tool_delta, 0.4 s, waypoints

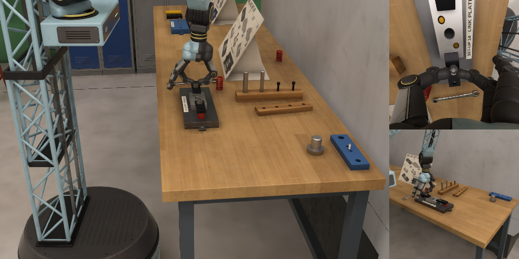R -2 702 1713, -7 100 1, -100 -7 5, 10, tips 0 -19 157, 30 95 176, 0 15 159, -30 95 176. Base. Camera 775, 0 47 89, 100 1 0

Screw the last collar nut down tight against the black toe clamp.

R500499501499495580490t500509494i500500500m500486493r500500500 B500500500
